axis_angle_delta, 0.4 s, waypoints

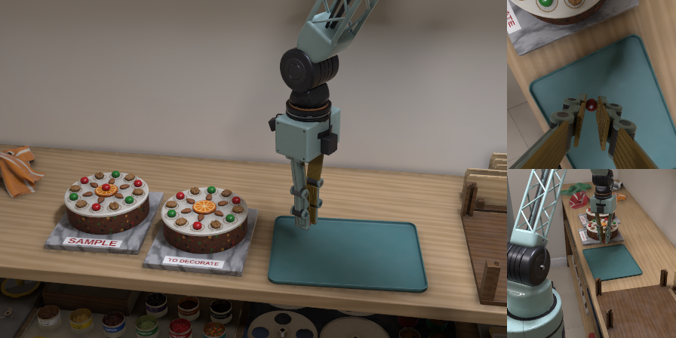R 440 557 101, 0 -2 -100, 86 -51 1, 18. Camera -780 504 883, 87 12 -48, 13 -99 0

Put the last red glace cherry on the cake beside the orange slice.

position: 2.5 14.2 3.1; rotation: 0.75 -0.07 -0.66 1.5; gripper: 1.5
